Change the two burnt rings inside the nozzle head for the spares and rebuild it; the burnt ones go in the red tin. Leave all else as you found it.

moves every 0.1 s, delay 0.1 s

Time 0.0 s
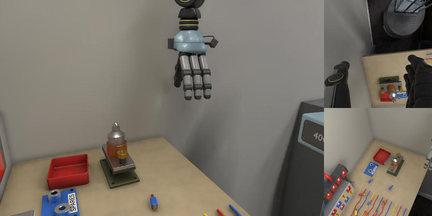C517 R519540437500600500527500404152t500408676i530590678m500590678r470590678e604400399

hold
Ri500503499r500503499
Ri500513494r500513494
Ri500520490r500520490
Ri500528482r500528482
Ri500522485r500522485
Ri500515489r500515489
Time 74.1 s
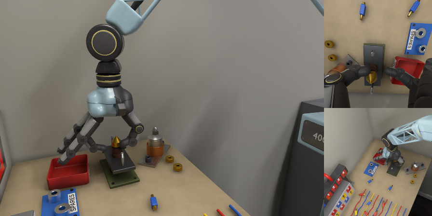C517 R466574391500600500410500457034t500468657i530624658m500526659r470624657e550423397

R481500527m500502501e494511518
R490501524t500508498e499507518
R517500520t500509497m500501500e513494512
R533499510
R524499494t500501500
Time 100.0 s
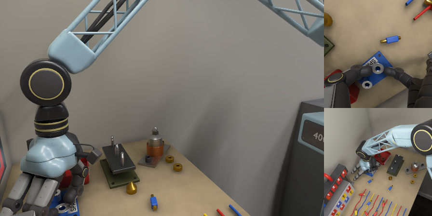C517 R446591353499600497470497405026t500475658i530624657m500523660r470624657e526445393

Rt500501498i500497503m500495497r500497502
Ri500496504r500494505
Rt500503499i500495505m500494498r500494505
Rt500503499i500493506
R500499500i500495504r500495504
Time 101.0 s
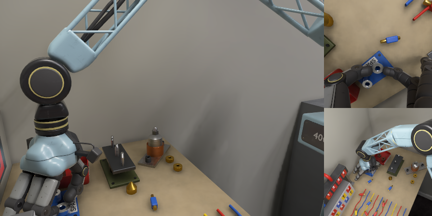C517 R446590353499600497470497405024t500475658i530615665m500521660r470612667e527445393

Rt500508497i500492505m500489495r500495503
Rt500508496m500488494r500495503
R500496500m500487494r500495502
R501489500t500509496i500495503m500486494r500495503
R503478504500503500500t500509495i500494503m500485493r500494503
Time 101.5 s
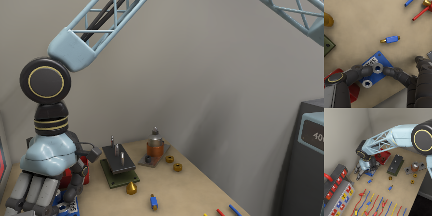C517 R446590353499600497470497405023t500475658i530605671m500522660r470604672e527445393

R506467511500506500500
R511463522500512500500t500510495i500495502r500495502
R517467534500518500500i500495502r500496502e530473513
R521476543500522500500e530475514
R523482547499524499500
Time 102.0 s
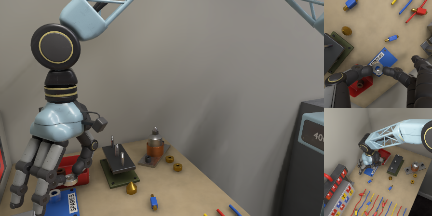C517 R450575362498600498455497411023t500475658i530598675m500521661r470597675e538433395

R522486546499525499500
R522487545500524499500
R520489542501522499500
R518491537500519499500
R515495531500516500500
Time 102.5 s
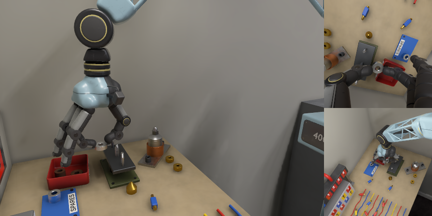C517 R461567386497600498421497439023t500475658i530595676m500521661r470596676e552423400

R512498525500513500500
R508500517501509499500
R504502510501505499500
R502503505500503500500
R502502502500501500500
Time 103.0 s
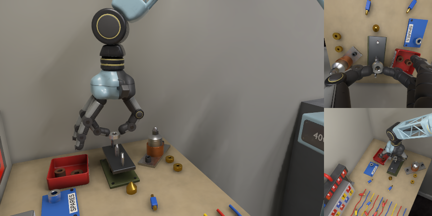C517 R466566398497600499410497456023t500475658i530595676m500521661r470596676e556420402

hold
hold
hold
hold
R501504496
R503509492
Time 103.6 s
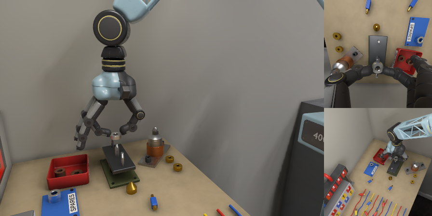C517 R467566399497600499410497457023t500475658i530595676m500521661r470596676e556420402

R503515493
R501519497
R500521500
R500520501t500508496m500488494r500499500
R500515500500500500500t500503499m500496498
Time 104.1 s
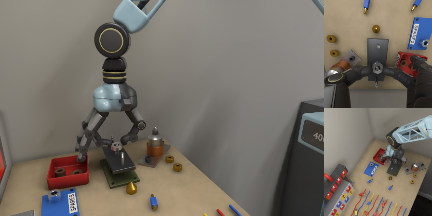C517 R468574396497600499410497457023t500475658i530595676m500521661r470596676e552423402

R500510500t500499500m500501500r500501500
Rr500501500
Rt500498500m500502500
Rt500497500i500507497m500503500r500506497
Rt500495500i500516492m500506500r500517490
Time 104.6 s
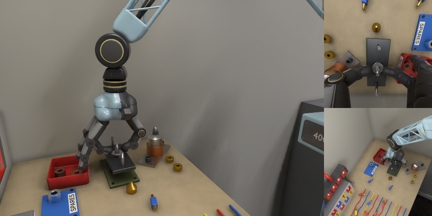C517 R468579397497600499410497457024t500475658i530595676m500522661r470596676e550425402

Ri500517491r500522486
Ri500516490
Rt500499500i500513490r500513490
R500496500i500511491m500500499r500508493
R501487500i500508493r500506495
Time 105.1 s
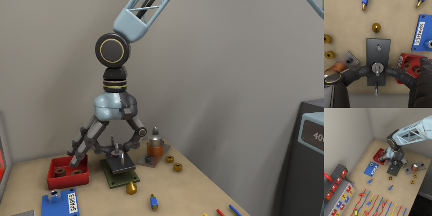C517 R468579397497600499410497457034t500470658i530616664m500528661r470618662e550425402

R499477498500496500500t500501500m500499499r500504497
R496470495500488499500t500504499i500501499m500496499r500501500
R491474490500477499500t500502500i500502499m500499500r500501500
R485486484500465500500t500501500m500499500e499505513
R482498481500457500500t500503499i500497503m500494498r500498502
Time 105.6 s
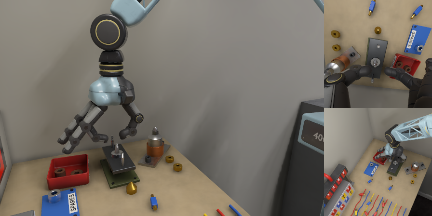C517 R466568394498600499418498442030t500472658i530624658m500525659r470625657e555421402

R481506481500455500500t500500501i500499500m500499500r500501499
R482509480500455500500t500501500m500498500r500501499
R481509480500455500500t500504498i500497502m500494498r500498501
R481509480499454501500t500501500i500502498m500501501r500502498
R482510480499454501500i500502499
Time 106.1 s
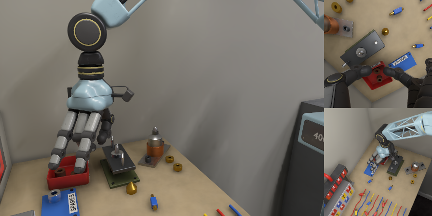C517 R456570384500600498486498401026t500473658i530623658m500522659r470622659e546431410

R482509481500455501500r500505496
R481509481500455501500r500505496e480528512
R481509480500455500500r500503497e480529511
R482509481500455500500r500501499e480528507
R483509481500458501500r500501499e481525504
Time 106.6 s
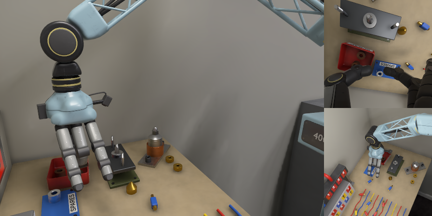C517 R447575373502600498565497424026t500474658i530625657m500524660r470624658e536445416

R485509483500463501500e484523503
R487508487500469501500
R490507489500475500500
R493506491500482501500
R496505495500489501500
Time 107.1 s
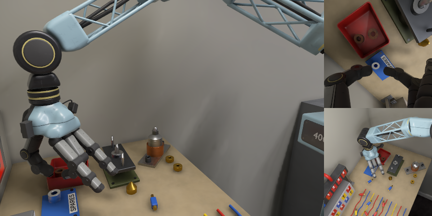C517 R439579365503600500598497478027t500474658i530625657m500524660r470623659e527457417

R498504498500495500500
hold
hold
R500499500500500501500
hold
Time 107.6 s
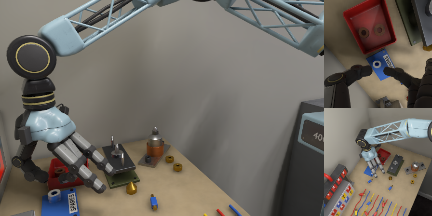C517 R438581363503600500599497489027t500474658i530625657m500524660r470623659e526459417

hold
hold
R500505499
R500511499
R500516499499500499500
R500516499
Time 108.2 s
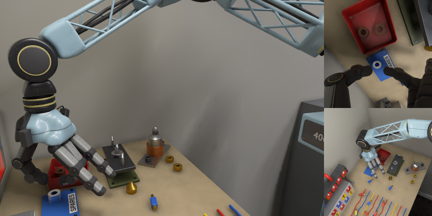C517 R438583363502600500599498489027t500474658i530625657m500524660r470623659e525460417

R500513499500501500500
R500508499
R500504499
hold
hold
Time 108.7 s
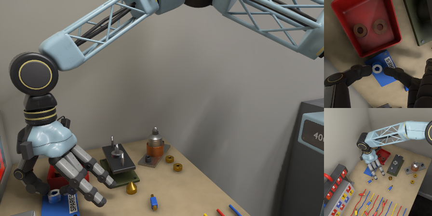C517 R438589363503600500599497488027t500474658i530625657m500524660r470623659e523463416

Rt500502500m500498500r500502498
Rt500505500m500495500
hold
Rt500504500m500495500
Rt500500499m500498499r500502498
